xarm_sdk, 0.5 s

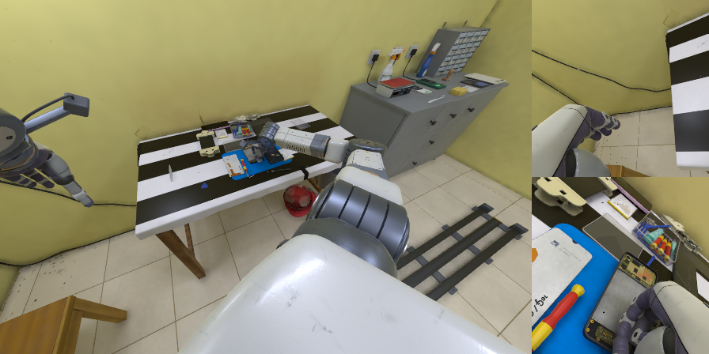R 505 -584 6, -1 1 -100, 86 -52 -2, 0, tips 18 41 106, 20 52 107, 6 43 74, -10 40 66, -21 39 60. L 563 -35 284, 0 0 -100, -100 0 0, 96, tips 15 12 123, 21 -106 124, 4 -106 125, -13 -107 122, -28 -104 102. Base. Camera 96 -66 569, 40 -57 -72, -82 -57 0
right.set_servo_cartesian([505.5, -583.6, 6.0, -179.0, -0.4, 58.9])
right.set_gripper_position(0)
right.move_thumb(17.5, 41.3, 105.9)
right.move_index(19.7, 51.7, 106.8)
right.move_middle(5.8, 43.1, 73.8)
right.move_ring(-9.6, 40.1, 65.5)
right.move_little(-21.1, 39.4, 59.5)
left.set_servo_cartesian([562.6, -34.6, 284.4, 180.0, 0.0, -90.0])
left.set_gripper_position(850)
left.move_thumb(15.1, 12.0, 123.1)
left.move_index(21.1, -105.7, 124.2)
left.move_middle(4.0, -106.3, 125.3)
left.move_ring(-12.5, -106.9, 121.6)
left.move_little(-28.1, -104.4, 102.2)
base.move(0.0, 0.0, 0.0)

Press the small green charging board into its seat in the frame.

right.set_servo_cartesian([504.8, -583.3, 8.9, -178.9, -0.3, 58.9])
right.move_thumb(21.2, 61.8, 90.5)
right.move_index(23.6, 32.7, 92.4)
right.move_middle(6.6, 43.1, 68.6)
right.move_ring(-9.6, 40.1, 60.3)
right.move_little(-20.4, 40.0, 54.6)
left.set_servo_cartesian([562.4, -34.8, 284.8, 180.0, 0.0, -90.0])
base.move(0.1, 0.1, 0.0)
